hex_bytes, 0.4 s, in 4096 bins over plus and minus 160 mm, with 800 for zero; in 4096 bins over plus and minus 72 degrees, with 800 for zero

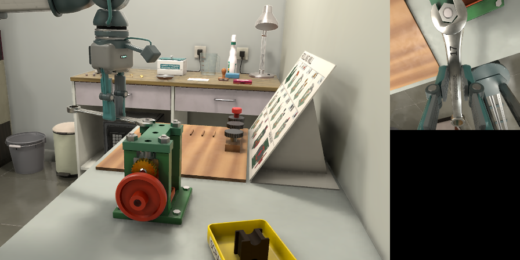R -158 174 717, 0 100 -1, -46 -1 -89, 18. Base. Camera 336, 1 28 96, 100 -3 0

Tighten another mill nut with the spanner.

81E6E97FE7F17FE9CFFFF800800800
